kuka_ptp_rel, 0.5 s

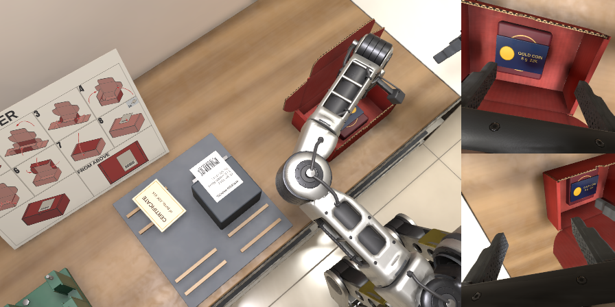R joints 79 64 -47 116 102 -96 49, 402 -224 201, 23 36 -91, -14 93 33, 79. L joints 100 14 -89 84 99 -94 73, 455 11 116, 0 0 -100, -5 100 0, 97. Torso joints 377. Camera 201 541 1059, 31 -23 -92, -59 -81 1

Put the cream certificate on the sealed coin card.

R: PTP_REL {A1 -0.22, A2 0.20, A3 0.01, A4 0.01, A5 -0.02, A6 0.19, A7 -0.22}
L: PTP_REL {A1 1.38, A2 24.28, A3 0.23, A4 17.61, A5 1.19, A6 -2.14, A7 -4.56}
